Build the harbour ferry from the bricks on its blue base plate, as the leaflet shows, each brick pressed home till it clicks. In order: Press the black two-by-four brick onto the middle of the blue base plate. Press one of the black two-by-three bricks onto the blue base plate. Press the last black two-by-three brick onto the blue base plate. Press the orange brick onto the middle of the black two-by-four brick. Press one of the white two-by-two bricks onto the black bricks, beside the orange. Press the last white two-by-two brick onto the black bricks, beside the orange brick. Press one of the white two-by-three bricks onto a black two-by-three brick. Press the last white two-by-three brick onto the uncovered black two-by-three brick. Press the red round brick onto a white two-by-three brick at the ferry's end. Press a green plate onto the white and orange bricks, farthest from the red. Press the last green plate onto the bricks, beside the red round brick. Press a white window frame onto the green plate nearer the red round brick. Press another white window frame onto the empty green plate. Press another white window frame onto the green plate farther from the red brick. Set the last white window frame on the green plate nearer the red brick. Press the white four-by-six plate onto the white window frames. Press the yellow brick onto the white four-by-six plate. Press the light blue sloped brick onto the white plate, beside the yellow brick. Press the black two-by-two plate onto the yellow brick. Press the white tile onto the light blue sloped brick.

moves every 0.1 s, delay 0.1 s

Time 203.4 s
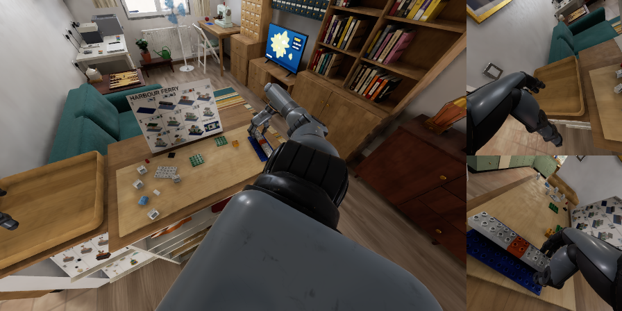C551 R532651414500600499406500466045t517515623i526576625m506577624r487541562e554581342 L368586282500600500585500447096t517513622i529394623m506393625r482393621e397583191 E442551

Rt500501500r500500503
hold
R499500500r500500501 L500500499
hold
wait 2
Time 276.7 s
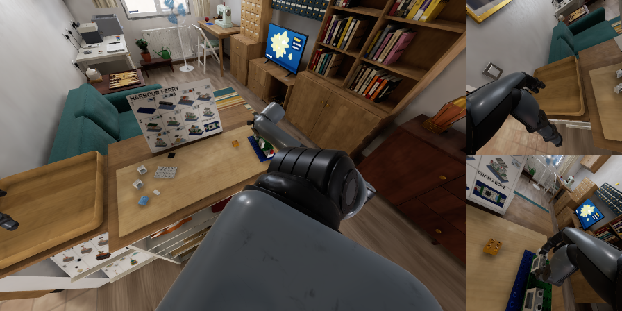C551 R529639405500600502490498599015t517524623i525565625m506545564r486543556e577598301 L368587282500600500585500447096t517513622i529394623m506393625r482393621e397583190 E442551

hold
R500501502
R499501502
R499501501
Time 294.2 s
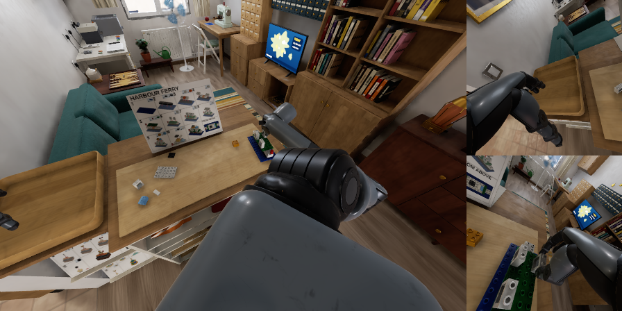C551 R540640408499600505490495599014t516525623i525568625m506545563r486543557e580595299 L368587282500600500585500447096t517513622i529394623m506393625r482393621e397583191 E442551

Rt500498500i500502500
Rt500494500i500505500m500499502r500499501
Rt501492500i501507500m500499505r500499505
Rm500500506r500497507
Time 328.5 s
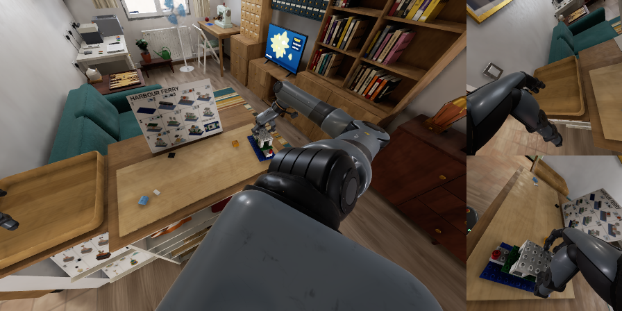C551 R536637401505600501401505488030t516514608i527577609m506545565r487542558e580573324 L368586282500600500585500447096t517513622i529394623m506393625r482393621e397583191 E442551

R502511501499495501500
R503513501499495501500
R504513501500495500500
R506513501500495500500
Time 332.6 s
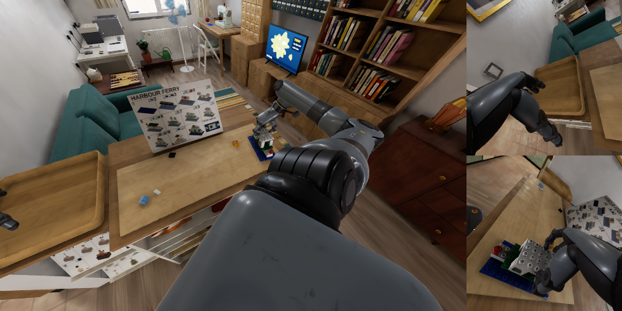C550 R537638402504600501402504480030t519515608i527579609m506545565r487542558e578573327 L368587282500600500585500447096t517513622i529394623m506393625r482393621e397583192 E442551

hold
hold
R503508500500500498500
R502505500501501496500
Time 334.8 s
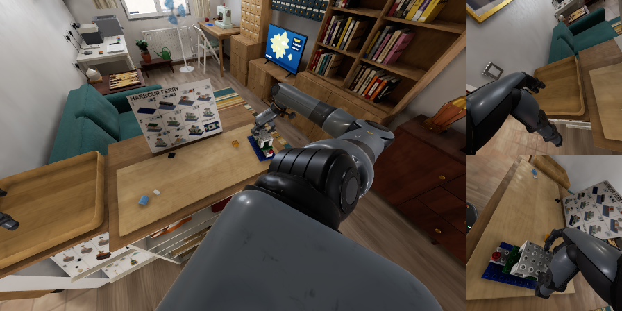C550 R536638401512599502401512493029t513514609i527576607m506545564r486543557e581572324 L368587282500600500585500447096t517513622i529394623m506393625r482393621e397583191 E442551

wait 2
R500508502500505499500
R500509502500507499500
R501509503500508499500e503498497
R501509503500508499500
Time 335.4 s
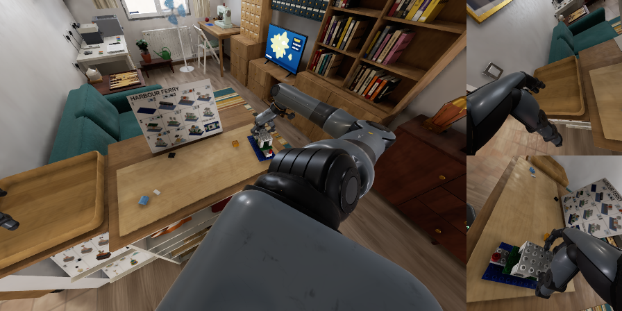C550 R536638401512599501401512497029t513515609i527576607m506545564r486543557e582572323 L368587282500600500585500447096t517513622i529394623m506393625r482393621e397583192 E442551

hold
hold
R503508502
hold
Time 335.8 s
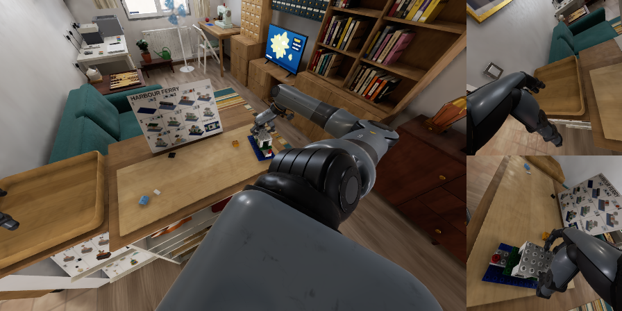C550 R535638401512599501401512502029t512515609i527576607m506545564r486543557e582571323 L368587282500600500585500447096t517513622i529394623m506393625r482393621e397583192 E442551

hold
L501500503
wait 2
R502509502500502501500
R502510503499502503500
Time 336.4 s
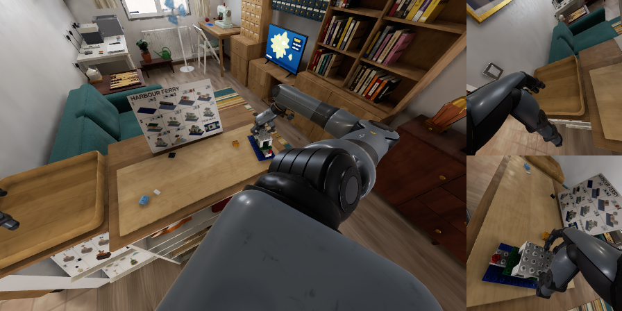C550 R536638401512599501401512502029t512515609i527576607m506545564r486543557e583571322 L368587282500600500585500447096t517513622i529394623m506393625r482393621e397583192 E442551

R502511503499502504500
R502512503499501504500
R501513504499500504500 L500501503
R501513504499499503500t505510499i499491498
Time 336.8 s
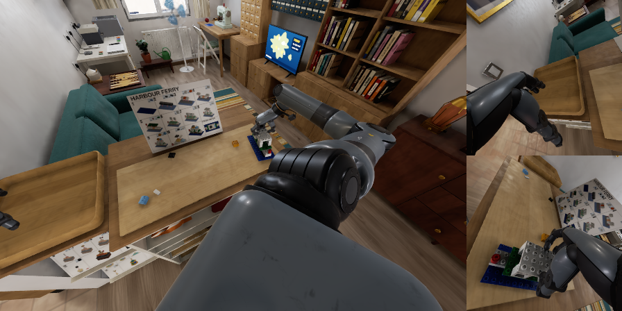C550 R536638402506600500400506501029t512516607i527577608m506545564r486543557e582573323 L368587282500600500585500447096t517513622i529394623m506393625r482393621e397583192 E442551

hold
hold
hold
R500513503499501501500
hold
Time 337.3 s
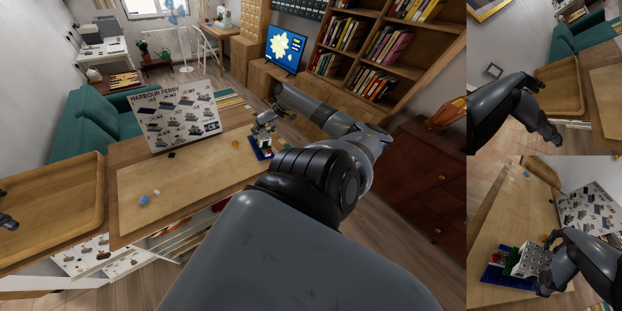C550 R536638402505600500400505500028t513516607i527578608m506545564r486543557e581573324 L368587282500600500585500447096t517513622i529394623m506393625r482393621e397583192 E442551

hold
R500514503499499502500t504508500i499491499
R500515503499497503500t504507500i499492499
R501516502499496503500t504506500i500493499
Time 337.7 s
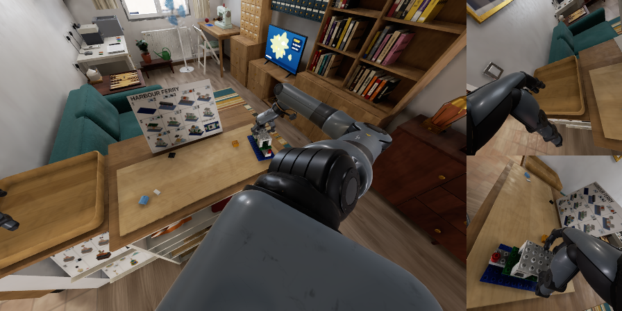C550 R536638403504600500400504498029t514516607i527578608m506545564r486543557e581573324 L368587282500600500585500447096t517513622i529394623m506393625r482393621e397583192 E442551

R501517502499496503500
R501517502498497503500t502505500
R500503504499500500500t502505500i500493499
hold
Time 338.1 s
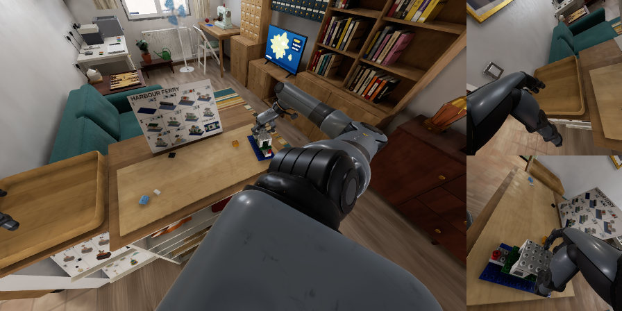C550 R536638403503600499400503493029t516516607i527579609m506545564r486543557e580574325 L368587282500600500585500447096t517513622i529394623m506393625r482393621e397583192 E442551

hold
hold
R501503500 L500500500
hold
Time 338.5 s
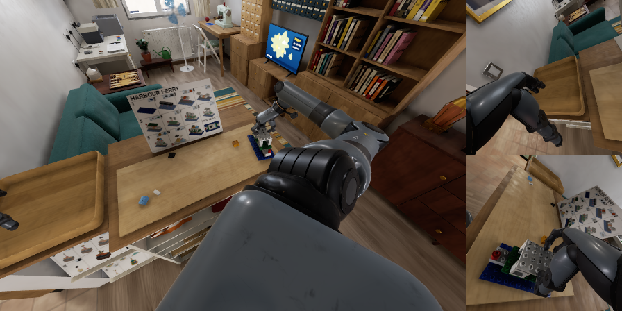C551 R536638402503600500400503494029t516516608i527578609m506545564r486543557e580574324 L368587282500600500585500447096t517513622i529394623m506393625r482393621e397583191 E442551

R501505500501501499500
R500506500501501497500
R500507501501499496500t502505499i500494499 L501500501
R500509502500498496500
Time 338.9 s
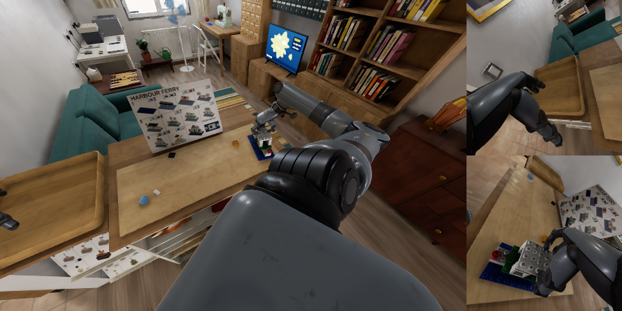C551 R536638403506600501400506494029t516516608i527578608m506545564r486543557e580573324 L368587282500600500585500447096t517513622i529394623m506393625r482393621e397583191 E442551

R500509503
R500508503t501505499 L500501502
hold
hold
hold
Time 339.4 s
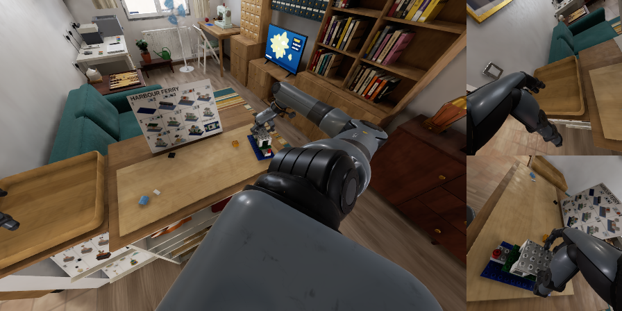C550 R535638403508600501401508493029t516515608i527578607m506545564r486543557e579573326 L368587282500600500585500447096t517513622i529394623m506393625r482393621e397583191 E442551

R501509502500500501500
R502511501499500504500i500495501
R502513501498500504500t501504500
R502515501498500503500
R502515501499500502500
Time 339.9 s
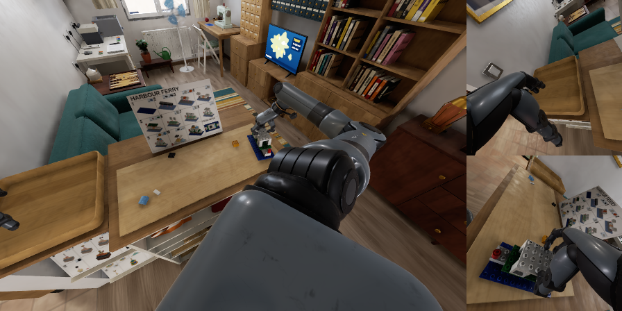C550 R535638403503600500400503493029t516516607i527579608m506545564r486543557e579574326 L368587282500600500585500447096t517513622i529394623m506393625r482393621e397583192 E442551

R502516500499500502500
hold
hold
Rm500500501r500499501
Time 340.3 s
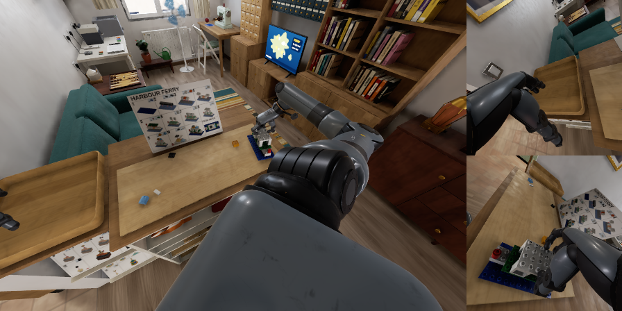C550 R536639404501600500400501492029t516516607i527579608m506545564r486543557e579575326 L368587282500600500585500447096t517513622i529394623m506393625r482393621e397583192 E442551

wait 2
R501511500t501509499i499490498m500500502r500500501
R501506500m500500501r500500501
R500504500t501503500i500496500
Rt500499500i500500501m500500499r500500499
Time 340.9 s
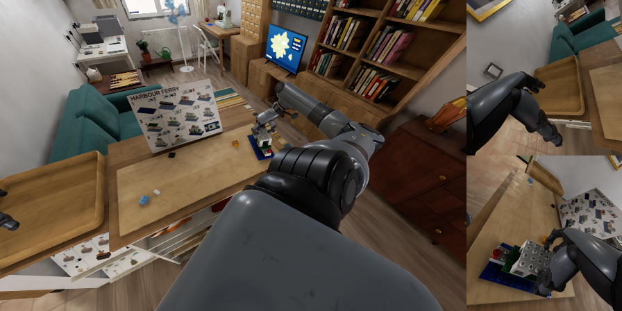C551 R536638403501600499400501492029t516516607i527579608m506545566r487542558e579575325 L368587282500600500585500447096t517513622i529394623m506393625r482393621e397583191 E442551

Ri500501502r500500499
Rt500497502i500503504
Rt500496503i500504505
Rt500496503i500505506
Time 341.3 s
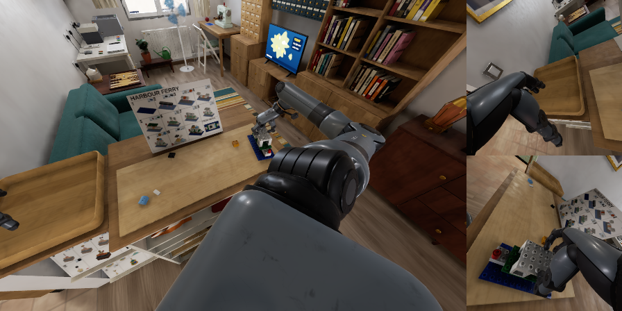C551 R536638402501600499400500492029t516515608i527578609m506545565r487542558e579575324 L368587282500600500585500447096t517513622i529394623m506393625r482393621e397583191 E442551

Rt500496503i501507506
Rt500495503i501509505
Rt500494503i501511505
Rt500492504i501513506
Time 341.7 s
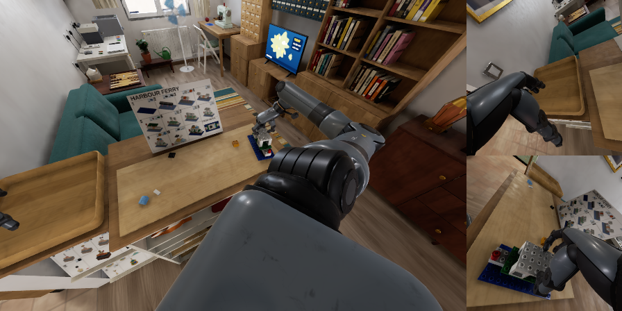C551 R535638403500600499400499492029t516515610i527577612m506545565r487542558e579575325 L368587282500600500585500447096t517513622i529394623m506393625r482393621e397583191 E442551

R502506500t500487507i501515508m500499504r500499504
R502505500t500486506i501516507m500499507r500499505
R503502501t501486506i500501501m500499507r500499505
R504501500i499493498m500500506r500499505
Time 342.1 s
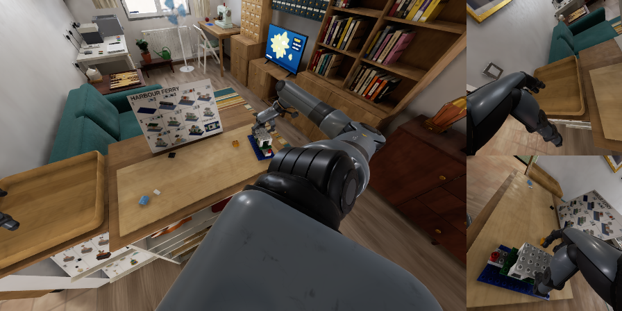C551 R535636403500600499400500492039t517512615i528592620m506544568r487541561e580574325 L368587282500600500585500447096t517513622i529394623m506393625r482393621e397583191 E442551

R504499500t501492501i499492497r500499504
R501493501t500504498
R499493499t500507498
Rr500500501
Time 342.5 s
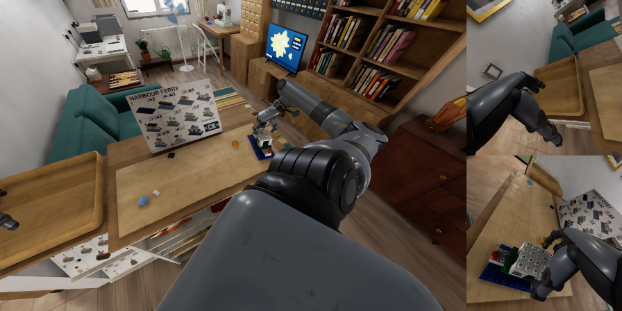C551 R536636402501600498400500492046t517502618i527585617m506543574r487540566e579574323 L368586282500600500585500447096t517513622i529394623m506393625r482393621e396583190 E442551

Rm500500501
hold
hold
hold
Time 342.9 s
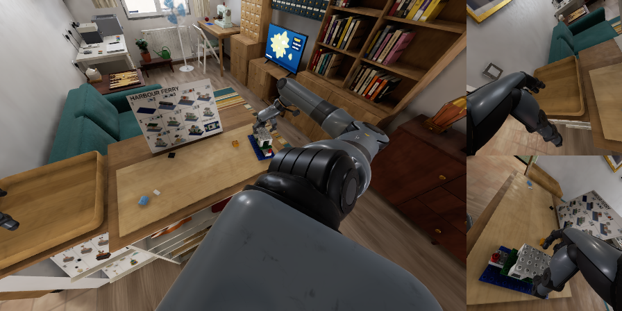C551 R536634402501600499400500492039t517508616i527584617m506543575r487540567e580574324 L368587282500600500585500447096t517513622i529394623m506393625r482393621e397583191 E442551

R500495499
R499489499
R500486500e503491501
R501486500
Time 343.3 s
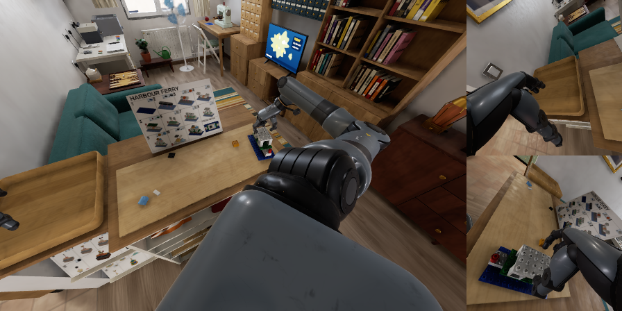C551 R536632402500600499400500492039t517508616i527584617m506543575r487540567e580573323 L368587282500600500585500447096t517513622i529394623m506393625r482393621e397583190 E442551

R500490500
R500496500
hold
hold
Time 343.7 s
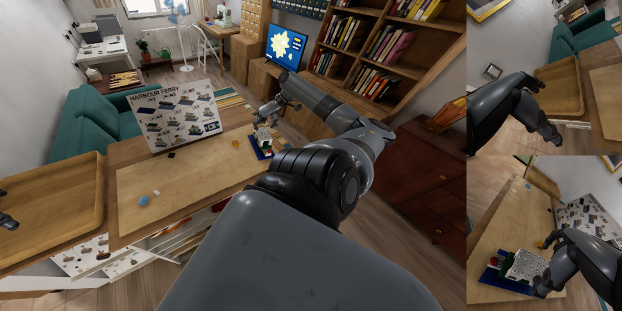C551 R536628402500600499400500492039t517508616i527584617m506543575r487540567e581570323 L368587282500600500585500447096t517513622i529394623m506393625r482393621e397583190 E442551

hold
Rt500498502i500503503m500500504
Rt500493505i501510506m500505521
Rt500485506i501514507m500527542
Rt500484504i501515504m500552544
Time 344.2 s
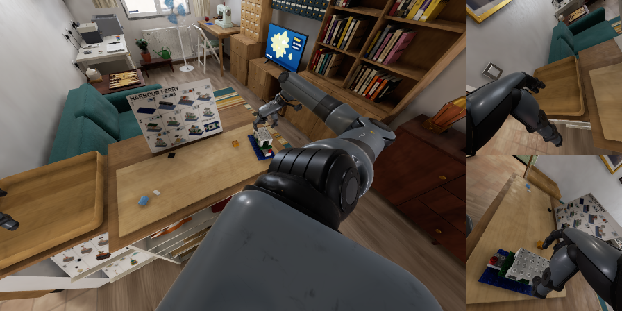C551 R536628402500600499400500492044t517505618i528589620m506543581r487540567e581570323 L368587282500600500585500447096t517513622i529394623m506393625r482393621e397583190 E442551

Rt500487501i501508501m500553528
Ri500505499m500539508
Rt500497499i500503499m500520500
hold
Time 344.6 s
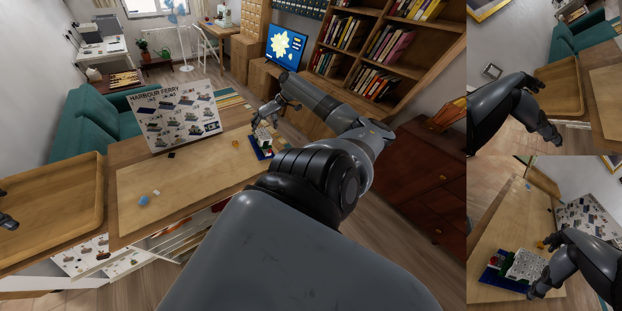C551 R536628402500600499400500492095t517489622i529603624m506598625r487540567e581570323 L368587282500600500585500447096t517513622i529394623m506393625r482393621e397583190 E442551

Rt500499500
hold
hold
hold
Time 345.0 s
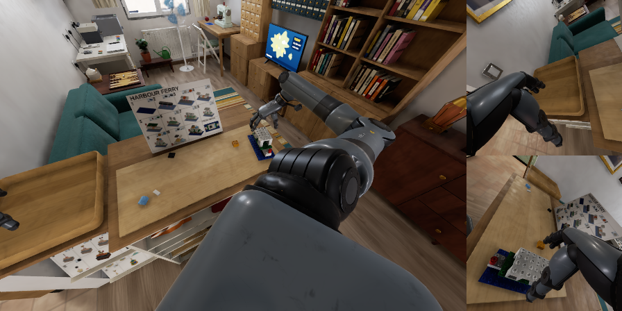C551 R536628402500600499400500492096t517487622i529606623m506607625r487540567e581570323 L368587282500600500585500447096t517513622i529394623m506393625r482393621e397583190 E442551

R492498500500498500500t500503501i499493501m500497500
R482496500500496500500t500508502i499487501m500492500
R469497500500493500500t500511502i499485501m500488500
R459500501500491500500t500510501i499488500m500488500
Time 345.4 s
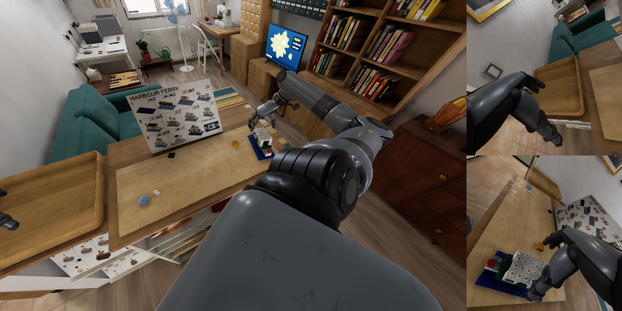C551 R532628402500600499401500489095t517490623i528599625m506604625r487540567e580570325 L368587282500600500585500447096t517513622i529394623m506393625r482393621e397583190 E442551

R451502501501489501500t500511500i499488500m500488500
R449505501501488501500t500510500i499488500m500488500
R453515501501489500500t500511500i500495500m500488500e475505521
R461526501501491500500t500511500i500495500m500490500e475509517
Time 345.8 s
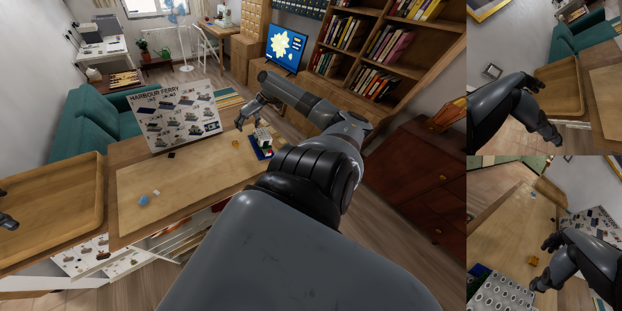C551 R513629402500600499403500474065t517504624i527583625m506589625r487540567e572572333 L368587282500600500585500447096t517513622i529394623m506393625r482393621e397583190 E442551

R475534500500494501500t500509500m500495500e479515510
R487536500500497501500t500503500m500497500
R496530499t500502500i500499500
R499520499t500503500i500497500m500496500r500500499
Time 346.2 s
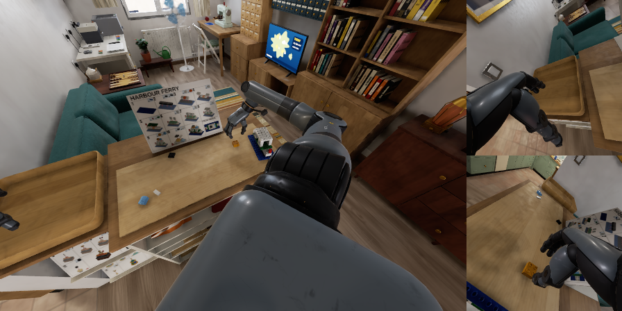C551 R501642403500600499406500465048t517514624i526578625m506580625r487540567e563577338 L368587282500600500585500447096t517513622i529394623m506393625r482393621e397583190 E442551

R501510500t500501500i500501500m500499500r500501500
R500503500i500501500r500500501
Ri500501500r500500501
hold
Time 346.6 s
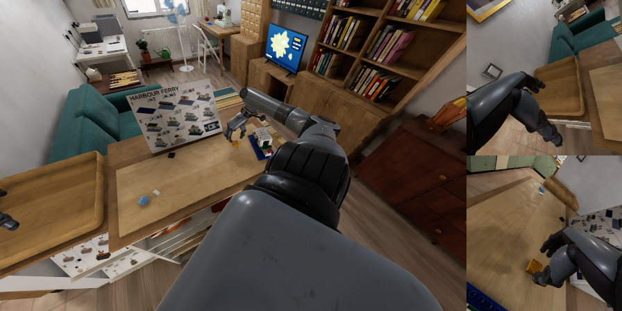C551 R501647403500600500406500465046t517515624i526578625m506578625r487540567e561580338 L368587282500600500585500447096t517513622i529394623m506393625r482393621e397583190 E442551

hold
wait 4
R500508500
R500516500
R500519500
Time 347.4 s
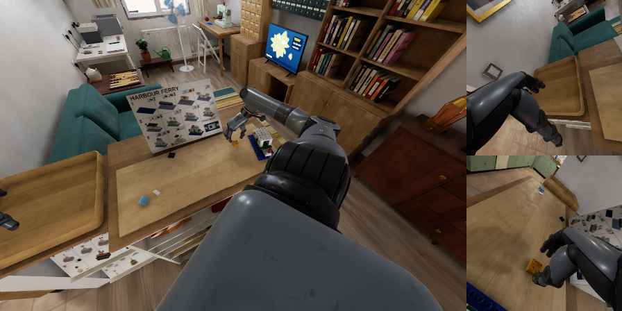C551 R501648403500600500406500465046t517515624i526578625m506578625r487540567e560580338 L368587282500600500585500447096t517513622i529394623m506393625r482393621e397583191 E442551

R499516500
R500512500501501500500
R500507500
R500504499
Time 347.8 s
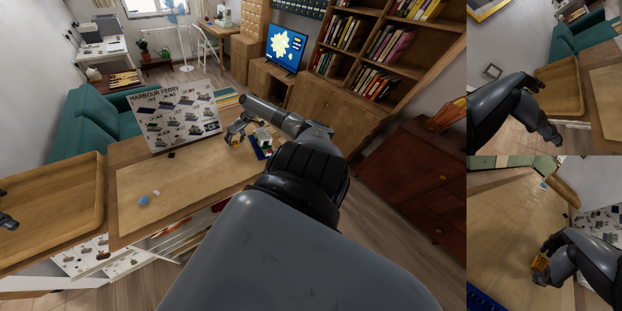C551 R501655403500600500406500465046t517515624i526578625m506578625r487540567e558583338 L368587282500600500585500447096t517513622i529394623m506393625r482393621e397583190 E442551

hold
R500500500
Rt500503500i500497500m500497500
Rt500506500i500495500m500495500
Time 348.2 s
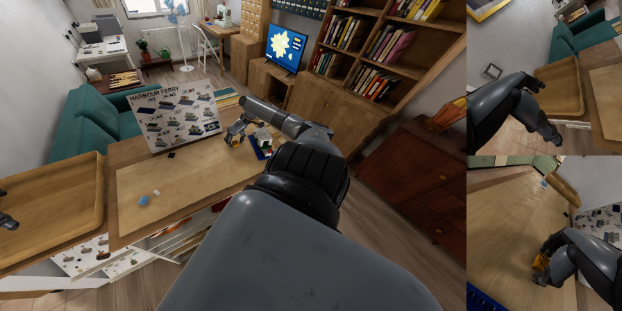C551 R501656403500600500406500466046t517515624i526578625m506578625r487540567e558584338 L368587282500600500585500447096t517513622i529394623m506393625r482393621e397583190 E442551

Rm500495500
Rt500505500i500495500m500495500
Rt500505500i500495500m500495500
Rt500505500i500495500m500495500
